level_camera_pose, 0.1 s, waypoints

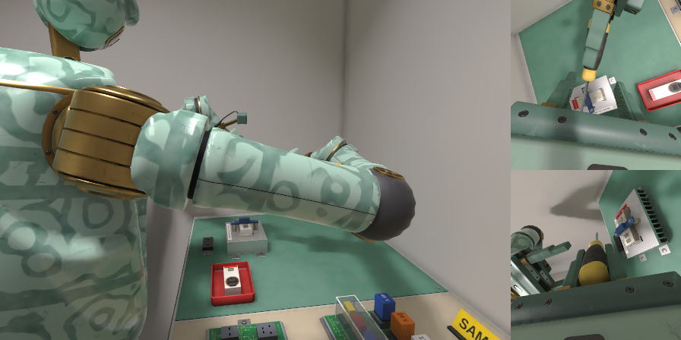R 33 195 785, -69 43 58, 49 87 -5, 29. L -21 169 783, 58 81 6, -39 35 -85, 60. Base. Camera 388, -1 19 98, 100 3 0
R508549446431543558549587495029 L495542446558581506461535415060 B500500500

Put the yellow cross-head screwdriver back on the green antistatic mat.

R514552442424521562540590519000 L501538442554584511455540420060
